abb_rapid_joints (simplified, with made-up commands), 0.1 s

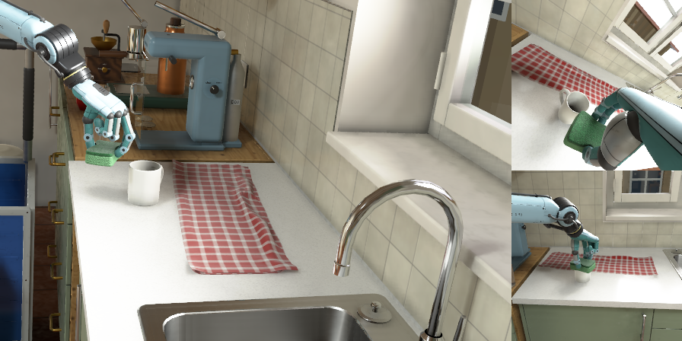R joints -43 -6 9 97 19 46 -32, 620 450 151, 1 0 -100, 41 91 0, 49, tips 18 20 148, 28 87 149, 8 87 150, -12 48 77, -26 47 69. Camera 2249 284 711, -89 30 -34, 28 95 11
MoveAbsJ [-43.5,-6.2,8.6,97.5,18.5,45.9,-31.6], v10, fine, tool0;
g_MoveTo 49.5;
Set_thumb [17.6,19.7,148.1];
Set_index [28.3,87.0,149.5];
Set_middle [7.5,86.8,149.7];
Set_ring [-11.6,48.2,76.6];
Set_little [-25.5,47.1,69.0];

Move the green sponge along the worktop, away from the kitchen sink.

MoveAbsJ [-48.8,-9.5,9.3,100.8,19.0,45.6,-31.9], v300, fine, tool0;
g_MoveTo 34.3;
Set_thumb [17.7,23.9,147.6];
Set_index [27.9,85.1,148.4];
Set_middle [7.4,84.3,149.1];
Set_ring [-11.6,48.2,76.7];
Set_little [-25.2,47.1,69.0];
